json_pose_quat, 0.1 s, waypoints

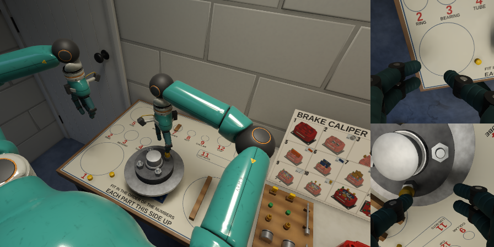R 453 28 157, -2 -3 -100, 71 70 -3, 49, tips 0 -33 146, 12 34 147, -12 34 146. L 414 332 211, 0 0 -100, -26 -97 0, 28, tips 0 23 146, 12 -22 147, -12 -22 147. Base. Camera 21 -227 710, 68 28 -67, 42 -91 5
{"right": {"position": [0.453, 0.028, 0.157], "rotation": [0.004, -0.384, -0.923, 0.017], "gripper": 0.049, "thumb": [0.000, -0.033, 0.146], "index": [0.012, 0.034, 0.147], "middle": [-0.012, 0.034, 0.146]}, "left": {"position": [0.414, 0.332, 0.211], "rotation": [0.001, -0.991, 0.132, -0.002], "gripper": 0.028, "thumb": [0.000, 0.023, 0.146], "index": [0.012, -0.022, 0.147], "middle": [-0.012, -0.022, 0.147]}, "base": [0.000, 0.000, 0.000]}

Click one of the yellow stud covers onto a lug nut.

{"right": {"position": [0.454, 0.028, 0.143], "rotation": [0.002, -0.388, -0.922, 0.010], "gripper": 0.055, "thumb": [0.000, -0.038, 0.148]}, "left": {"position": [0.416, 0.325, 0.208], "rotation": [-0.002, -0.990, 0.138, -0.002]}}
